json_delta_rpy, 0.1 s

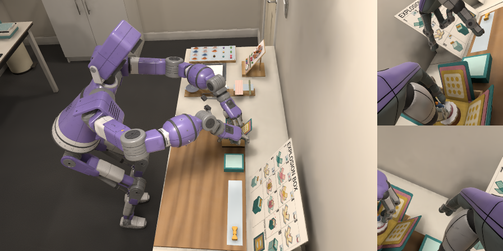R 660 -226 148, 2 25 -97, 100 -8 0, 96, tips 15 -12 123, 23 102 125, 6 106 126, -10 40 66. L 669 -95 98, 8 -8 -99, -62 78 -12, 11, tips 15 -39 124, 21 -66 125, 4 -65 125, -10 -40 66. Base. Camera 597 -1232 1269, -8 70 -71, 100 2 -10

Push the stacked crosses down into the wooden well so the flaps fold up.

{"left": {"position": {"x": -0.1, "y": 0.8, "z": -1.6}, "rotation": {"roll": 0.3, "pitch": 0.5, "yaw": 0.0}, "grip": 0.15, "thumb": {"thumb_x": 1.0, "thumb_y": -0.4, "thumb_z": -0.1}, "middle": {"middle_x": -0.7, "middle_y": 3.3, "middle_z": -0.1}}}
